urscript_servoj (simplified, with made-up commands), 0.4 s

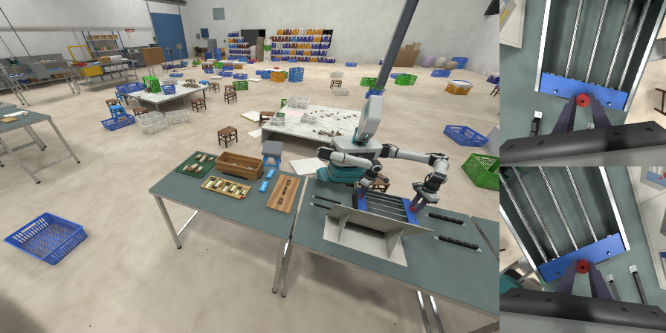R joints 121 23 -105 108 -63 80 44, 381 -59 71, 0 0 -100, 56 -83 0, 29. L joints 106 40 -95 88 -78 96 -45, 506 220 72, 0 0 -100, -100 4 0, 31. Torso joints 261. Base. Camera 1275 -835 1007, -80 1 -59, 2 100 -1
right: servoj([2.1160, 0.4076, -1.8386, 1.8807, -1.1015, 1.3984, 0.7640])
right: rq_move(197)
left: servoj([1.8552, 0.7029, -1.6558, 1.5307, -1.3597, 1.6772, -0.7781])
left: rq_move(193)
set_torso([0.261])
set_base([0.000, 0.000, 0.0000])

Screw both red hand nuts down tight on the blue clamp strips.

right: servoj([2.2391, 0.3669, -1.9755, 1.8812, -1.0054, 1.2945, 1.6599])
right: rq_move(216)
left: servoj([1.8194, 0.7064, -1.6055, 1.5313, -1.3853, 1.7013, -1.7275])
left: rq_move(215)
set_base([0.000, 0.000, -0.0004])
